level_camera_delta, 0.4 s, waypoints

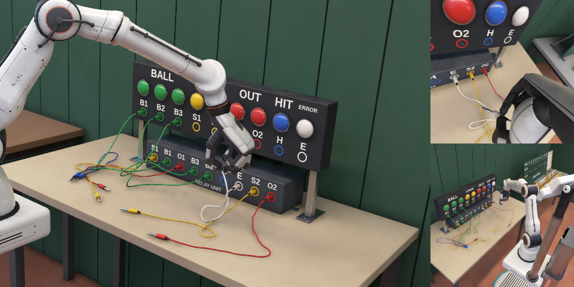R 61 587 1573, -29 95 12, 96 30 -2, 0, tips 25 50 154, 26 77 157, 9 64 89, -14 61 79, -31 60 72. Base. Camera 755, 2 30 95, 100 -7 0

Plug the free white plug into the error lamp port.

R601476499508542473501t502515493i503486492m500500500r499500500l501500500 B500500500
